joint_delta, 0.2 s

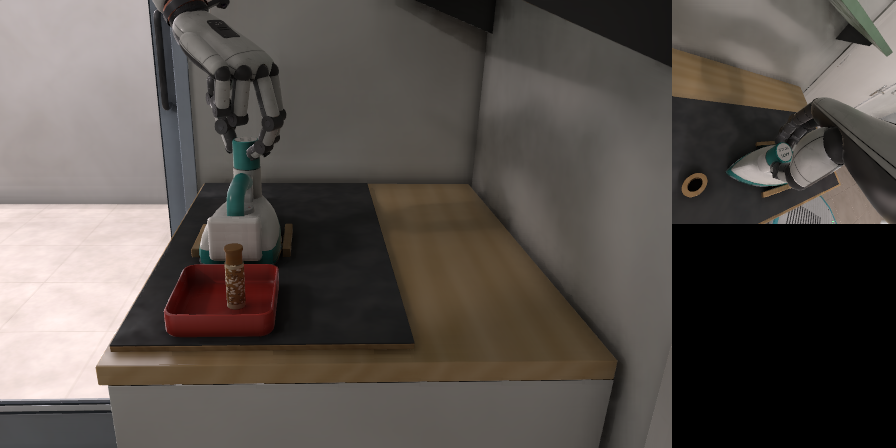R joints -9 35 80 -64 87 85, 709 -39 953, 2 0 -100, 4 -100 0, 31, tips 21 39 176, 34 91 178, 8 92 178, -15 61 80, -31 59 72. Torso joints 492. Base. Camera 84 -648 1157, 76 54 -36, 58 -81 1

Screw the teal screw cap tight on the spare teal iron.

R500518472496540501487t500501500i500500500m500500500r500500500l501499500 B500500500
